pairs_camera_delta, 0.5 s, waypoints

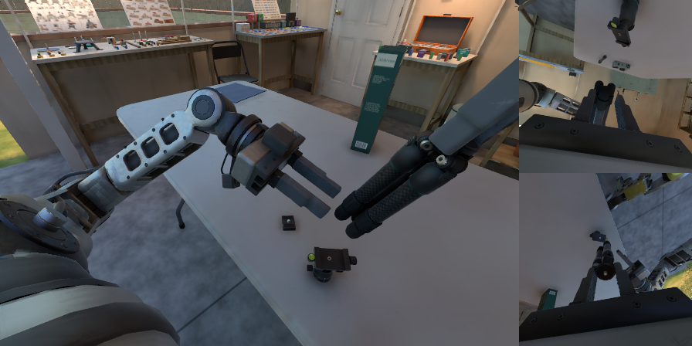R 171 -32 189, -31 61 73, -87 13 -48, 33. L 90 34 309, 77 61 -18, 55 -51 66, 35. Base. Camera 408, 0 -79 -61

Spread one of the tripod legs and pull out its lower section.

R: position x=+0 y=-1 z=-1 rotation rx=+0.1 ry=+0.0 rz=+0.0 grip=-7 | L: position x=+11 y=+10 z=-4 rotation rx=-0.5 ry=+0.0 rz=+0.1
